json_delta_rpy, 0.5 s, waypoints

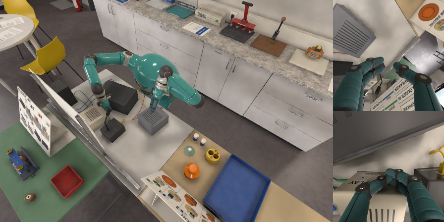R 520 15 925, -1 0 -100, -3 100 0, 0, tips 0 0 143, 12 3 145, -12 5 146. L 401 378 1159, 48 0 -88, 69 62 37, 20, tips 0 19 146, 12 -18 146, -12 -18 146. Base. Camera 796 806 1931, -46 -37 -81, -66 75 3

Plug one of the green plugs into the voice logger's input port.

{"right": {"position": {"x": 15.6, "y": -1.4, "z": 0.2}, "rotation": {"roll": 0.1, "pitch": -0.7, "yaw": -3.4}, "thumb": {"thumb_x": 0.0, "thumb_y": 15.4, "thumb_z": -10.5}, "index": {"index_x": 0.0, "index_y": -14.5, "index_z": -8.3}, "middle": {"middle_x": 0.0, "middle_y": -15.9, "middle_z": -8.5}}, "left": {"position": {"x": 1.2, "y": -0.6, "z": -0.2}, "rotation": {"roll": 0.0, "pitch": 0.1, "yaw": 0.0}, "grip": 0.17, "thumb": {"thumb_x": 0.0, "thumb_y": 0.1, "thumb_z": -0.7}, "index": {"index_x": 0.0, "index_y": 0.1, "index_z": -0.1}, "middle": {"middle_x": 0.0, "middle_y": -0.3, "middle_z": 0.1}}}
